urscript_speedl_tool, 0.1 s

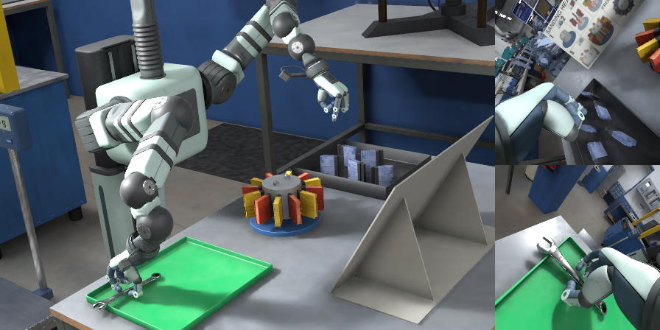R -323 777 1293, -3 100 -6, -77 1 64, 14, tips 15 20 90, 16 57 91, 5 36 59, -8 34 52. L 169 604 1797, 1 100 1, -77 0 64, 0, tips 18 -37 68, 15 -40 105, 5 -37 63, -8 -33 56. Base. Camera 784, -3 37 93, 100 9 0

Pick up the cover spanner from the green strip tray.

speedl(in_tool([0.000, 0.000, 0.000, 0.00, 0.00, 0.00]), a=5) # right
rq_move(217) # right
set_thumb([0.000, 0.000, 0.000]) # right
set_index([0.000, 0.000, 0.000]) # right
set_middle([0.000, -0.002, 0.012]) # right
set_ring([0.001, -0.001, 0.011]) # right
speedl(in_tool([0.000, 0.000, 0.000, 0.00, 0.00, 0.00]), a=5) # left
rq_move(255) # left
set_thumb([0.000, 0.000, 0.000]) # left
set_index([0.000, 0.000, 0.000]) # left
set_middle([0.000, 0.000, 0.000]) # left
set_ring([0.000, 0.000, 0.000]) # left
set_base([0.000, 0.000, 0.00])
